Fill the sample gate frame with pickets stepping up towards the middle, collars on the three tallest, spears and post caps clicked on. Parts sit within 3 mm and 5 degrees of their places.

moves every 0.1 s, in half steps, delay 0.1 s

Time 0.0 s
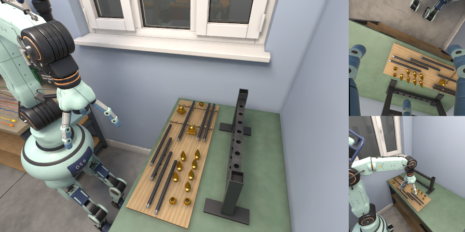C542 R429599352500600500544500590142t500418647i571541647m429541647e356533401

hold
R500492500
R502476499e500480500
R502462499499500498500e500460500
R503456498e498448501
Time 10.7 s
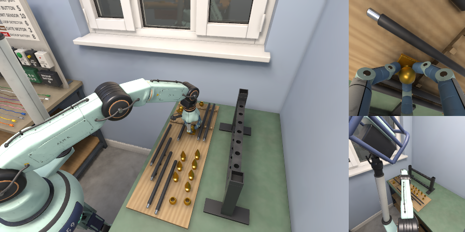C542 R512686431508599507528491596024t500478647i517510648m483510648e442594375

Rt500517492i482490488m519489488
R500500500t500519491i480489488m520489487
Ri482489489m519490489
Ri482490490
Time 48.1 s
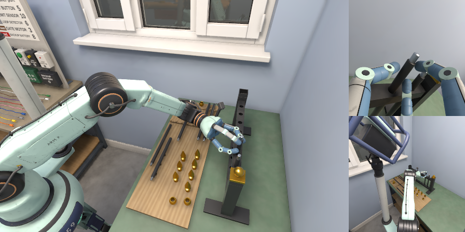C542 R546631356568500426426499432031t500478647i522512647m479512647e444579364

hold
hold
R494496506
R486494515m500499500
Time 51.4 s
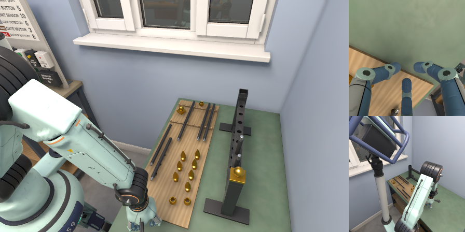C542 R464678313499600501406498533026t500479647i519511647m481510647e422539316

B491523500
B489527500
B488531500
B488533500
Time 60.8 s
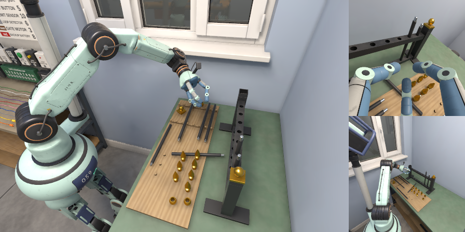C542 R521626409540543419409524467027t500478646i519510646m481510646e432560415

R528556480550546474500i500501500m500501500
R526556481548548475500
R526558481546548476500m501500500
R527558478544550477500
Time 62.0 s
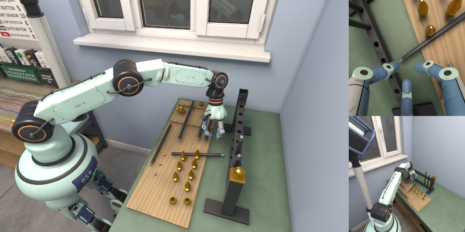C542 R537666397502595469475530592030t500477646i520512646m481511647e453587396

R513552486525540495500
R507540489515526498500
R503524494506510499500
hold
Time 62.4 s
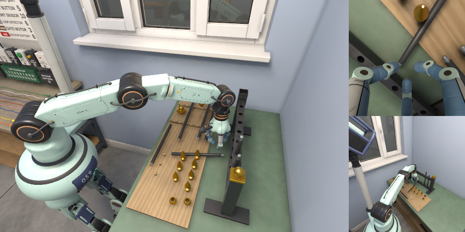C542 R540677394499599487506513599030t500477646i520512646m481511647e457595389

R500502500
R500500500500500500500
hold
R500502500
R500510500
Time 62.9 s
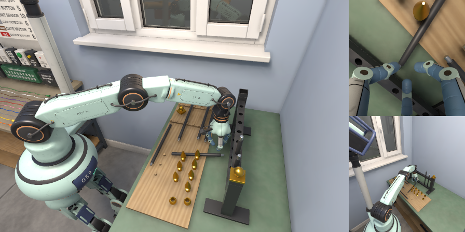C542 R540679394499599488507512599030t500477646i520512646m481511647e457596389

R499522498
R500536496
R499544494
R500542496
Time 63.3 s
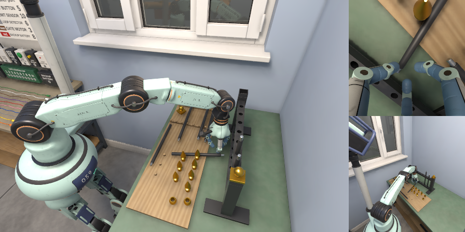C542 R540683394499599488507512599030t500477646i520512646m481511647e457598389

R500538496
R500528496
R501518497
R500510500
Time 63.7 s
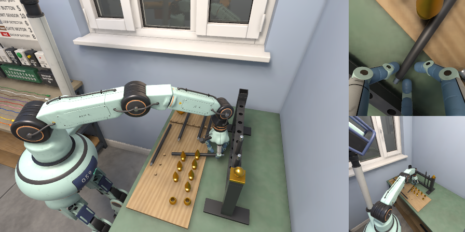C542 R540691392499599488507512599030t500477646i520512646m481511647e458603388

R500504500
hold
hold
Rt500504500i496498500m504497500
hold
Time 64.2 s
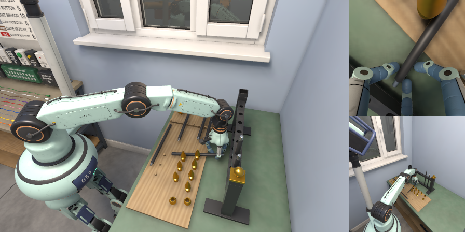C542 R540693392499599488507512599030t500477646i520512646m481511647e458604388

Rt500504500i496498500m504497500
Rt500500501i496497500m505497500
Rt500499500i496497500m505497500
Rm505497499
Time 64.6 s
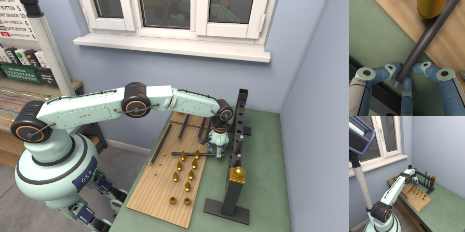C542 R540693392499599488507512599022t500480647i516510646m484509647e458604388

Ri496497500m506497499
Ri496497500m505497499
Ri496497500m505497500
Ri495497500m504496500
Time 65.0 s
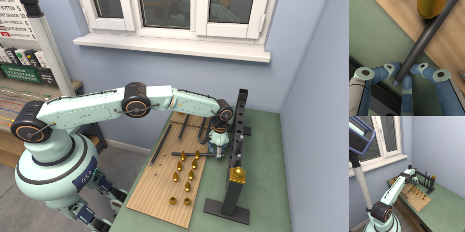C542 R540693392499599488507512599017t500478647i512507647m490507647e458604388

Ri495497499m505496499
Ri494496499m505496499
Rt500502499i498498499m502498499
Rt500511496i489493493m511493493
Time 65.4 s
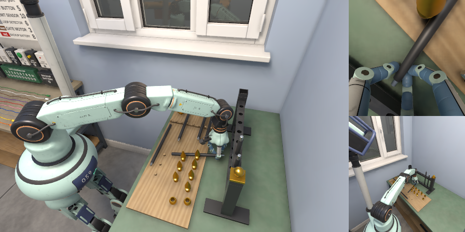C542 R540693392499599488507512599012t500477647i508505647m493505648e458604388

Rt500519492i480488485m520487485
Rt500524488i474485479m526484478
hold
Rt500523488i476485480
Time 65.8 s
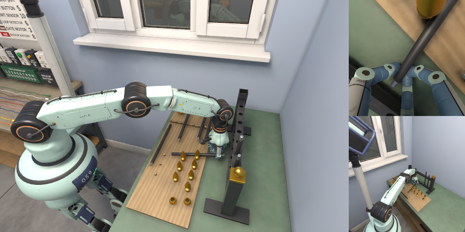C542 R540693392499599488507512599007t500479647i506504646m495504646e458604388

hold
hold
R501490502497500495500
R501476506493498488500
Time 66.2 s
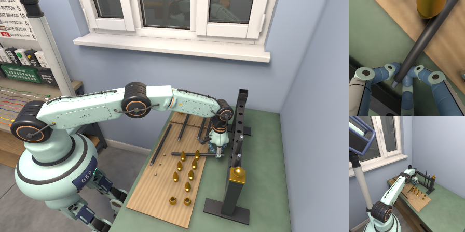C542 R540693392500599487507513599007t500479646i505504646m495504646e458604388

R494452510487496477500
R486434512482496464500
R476418514480496456500
R465416515481498455500
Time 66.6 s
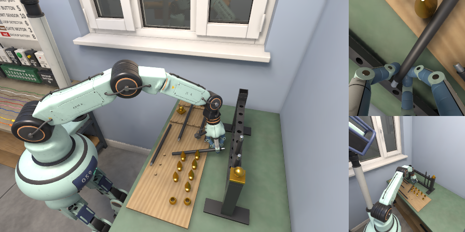C542 R539681394521595477509521597007t500479646i505504646m495504646e453583391

R459426517483500459500
R458436515484500463500
R458444515485502465500
R453448515482504464500
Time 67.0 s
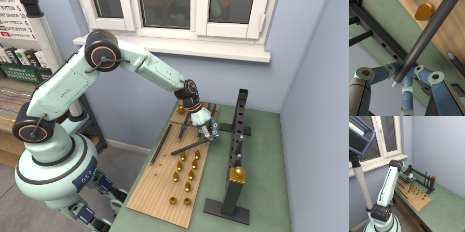C542 R531665397549581467516529594007t500479646i505504646m495504646e439560395

R445450517480504461500
R438448521480504456500
R431450525479506450500
R425454529477508447500
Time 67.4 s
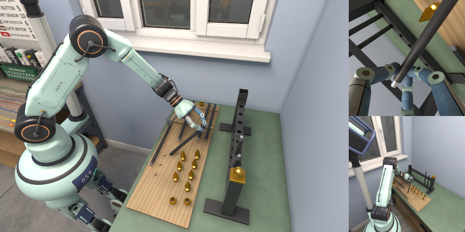C542 R519653401569557456528535589007t500479646i505504646m495504646e429550400

R420458534476508445500
R420462537477510444500
R425454538482512448500
R438444537489512456500
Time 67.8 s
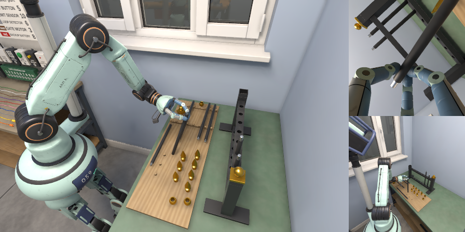C542 R502642409582517446547533582007t500479646i505505646m495504646e425552413

R477430532502512471500
R519418526515510487500
R562410520523502501500
R590410516526494508500
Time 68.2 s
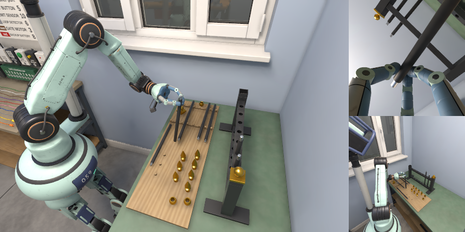C542 R500626416580507441557520580007t500479646i505504646m495504646e419550417

R601410512522488510500
R605410511518482511500
R604410510512476509500
R602408509510472506500
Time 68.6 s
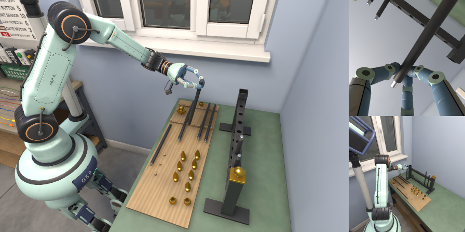C542 R522607419585521451548511587007t500479646i505504646m495504646e415541406

R602406509509470504500
R599406508507466505500
R598412506507460505500
R596416503509454504500
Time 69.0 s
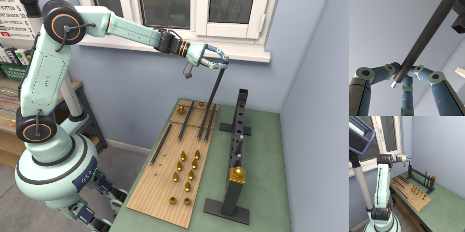C542 R544587422592527473526507596007t500479646i505504646m495504646e416539398

R585428500508448502500
R568444498509446500500
R546464497509454495500
R529482498509460495500
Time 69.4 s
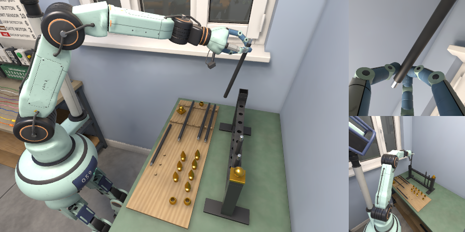C542 R561573423595529509491500600007t500479646i505504646m495504646e419539390

R519500501508464498500
R515506498508466491500
R514512497510464485500
R514518492512462477500
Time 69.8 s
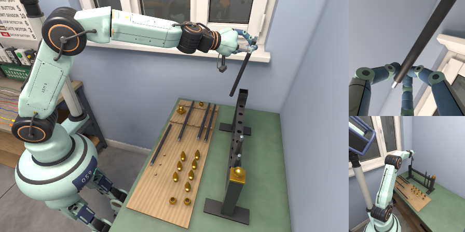C542 R564573424591524534466496594007t500479646i505504646m495504646e423541385

R509532488512464472500
R506540487509470472500
R505544488505480476500
R501540495504492486500
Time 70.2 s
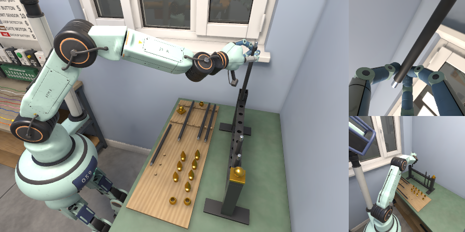C542 R566579422582504556444499583007t500479646i505504646m495504646e431548380

R499530498
R498516501
R500506500500498500500
R500502500
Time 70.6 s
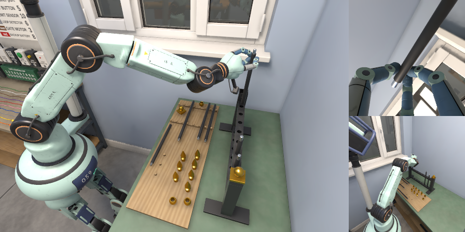C542 R566584422581500558442500581007t500479646i505504646m495504646e434551379

hold
hold
R500502500
R500506500
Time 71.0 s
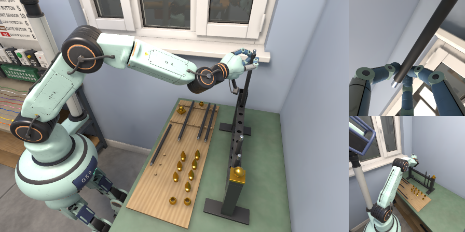C542 R566584422581500559441500581007t500479646i505504646m495504646e435552379

R501510502
R501512502
R501512502
R501510502498500501500
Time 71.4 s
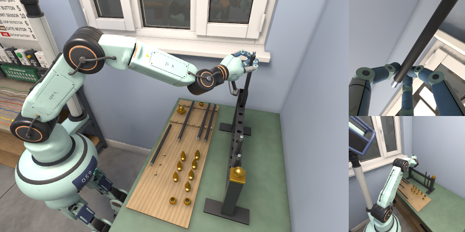C542 R566587422581500559441500581007t500479646i505504646m495504646e435552379

R499512503
R498512501
R500508500
hold
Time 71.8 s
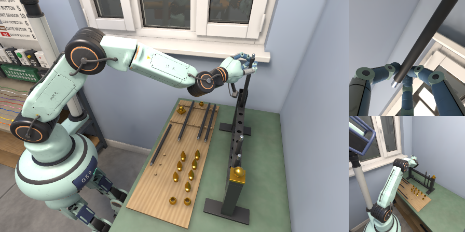C542 R566589423581501559441500581007t500479646i505504646m495504646e436553379

hold
R499502498
R500516500
R500534500
R500558500
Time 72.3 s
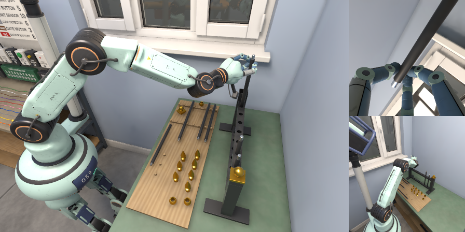C542 R566591422581501559441500581007t500479646i505504646m495504646e437554379

R500578500
R500586500
R500588500
R500588500
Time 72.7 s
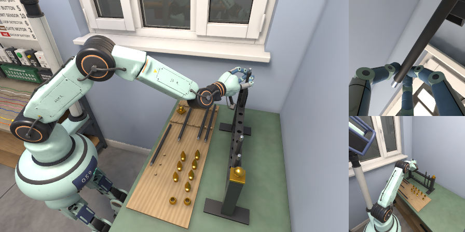C542 R566606422581501559441500581007t500479646i505504646m495504646e441560379

R500586500
R500574500
R500558500
R500538500
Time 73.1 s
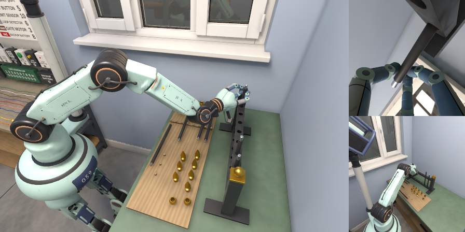C542 R566624423581501559441500581007t500479646i505504646m495504646e448569380

R500522500
hold
R499502498
hold
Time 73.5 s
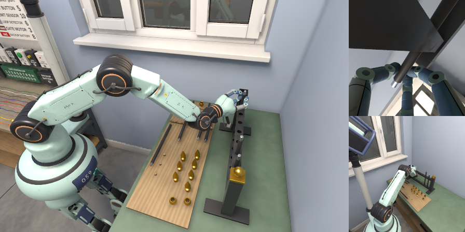C542 R566630422581501559441500581007t500479646i505504646m495504646e450573380

hold
hold
R498504501
R498508501
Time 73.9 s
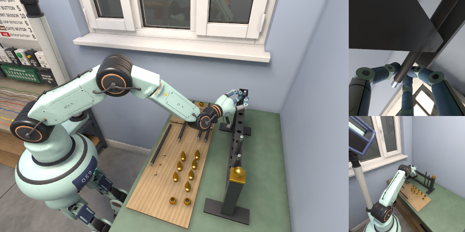C542 R566630422581501559441500581007t500479646i505504646m495504646e449573380

R500510500
R500510500
R500510500
R500510500
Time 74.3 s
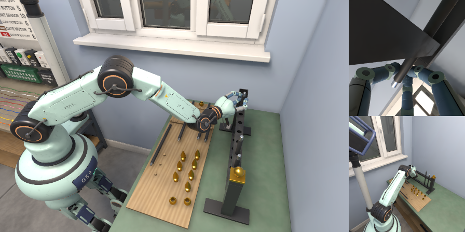C542 R566633422581501559441500581007t500479646i505504646m495504646e450574380

R500510500
R500512500
R500510500
R500508500
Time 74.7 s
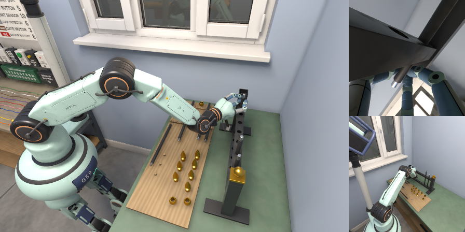C542 R566635422581501559441500581007t500479646i505504646m495504646e451576380

hold
hold
hold
R502500496t500520490i479487483m521486482
R503498494t500512495i492494492m508494492
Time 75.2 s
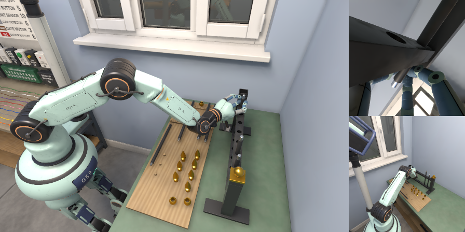C542 R566636422581501559441500581007t500479646i505504646m495504646e451577380

R502496496t500502499i508503499m491503499
R501492497t500498500i514506501m486507501
R499490498i514506502m485506502
R499490498t500498501i513505502m486505502
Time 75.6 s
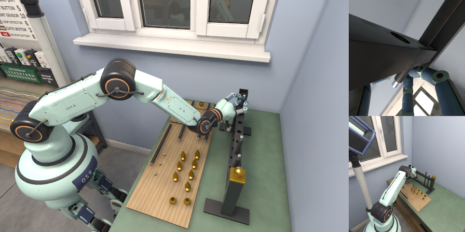C542 R567635422581500559441500581015t500479646i510508645m490508645e451576379

R500492500t500499500i506502500m494502500
R501492502i501500500m499500500
hold
R500498500m502499500
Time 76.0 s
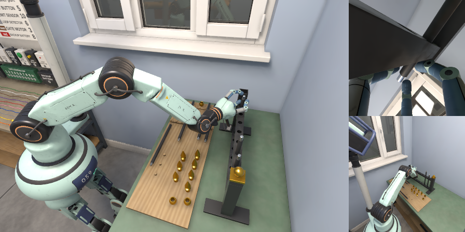C542 R567633422581501559441500581032t500477646i521512646m478512647e451575379

hold
Ri499500500m501500500
R497500499
R493498495
R484494488
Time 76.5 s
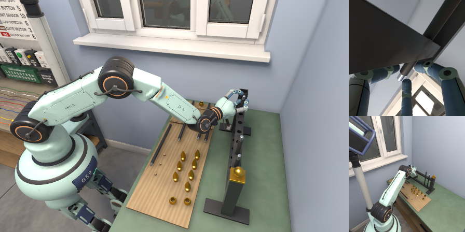C542 R566633422581501559441500581029t500477646i520511647m480511647e450575379

R469492478498500501500
R456488472497500502500
R447496472486504508500
R445510481472506516500
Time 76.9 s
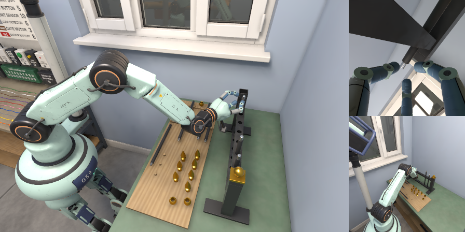C542 R559631416581503558442501581029t500477646i520511647m480511647e447569377

R442530499457506525500
R438550512444506532500
R436562520437504536500
R435566523436500537500
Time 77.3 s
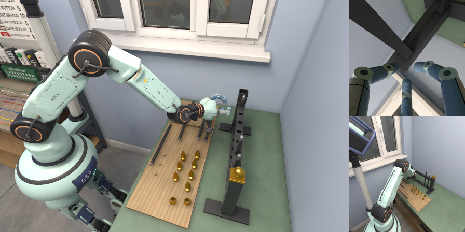C542 R546640416580537547444519581029t500477646i519511647m480511647e437555379

R435564523439494535500
R437562522443490533500
R438562521444488532500
R440560520447488532500
